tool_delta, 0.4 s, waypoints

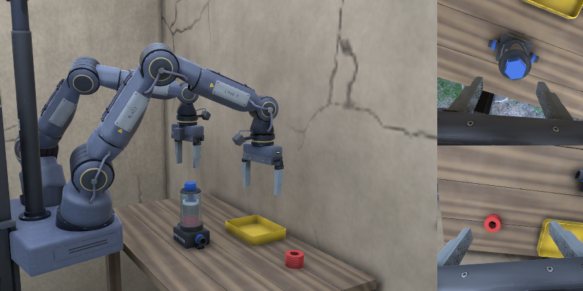R 120 349 1292, -1 100 0, -66 0 75, 110. L -102 317 1483, -1 100 0, 69 1 -73, 76. Base. Camera 589, 0 18 98, 100 1 0

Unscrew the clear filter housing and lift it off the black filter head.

R498494503501500500500 L503512540499501527500 B500500500
